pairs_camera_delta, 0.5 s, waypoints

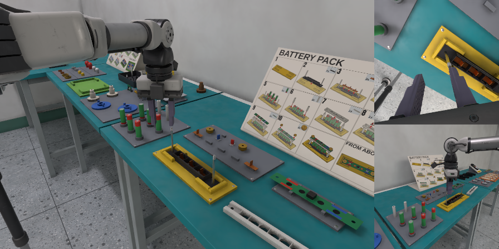R -67 -11 687, 2 90 44, 99 3 -11, 38. Base. Camera 409, -1 -89 -45

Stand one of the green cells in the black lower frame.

position x=-68 y=-38 z=+57 rotation rx=-0.1 ry=-30.9 rz=-15.3
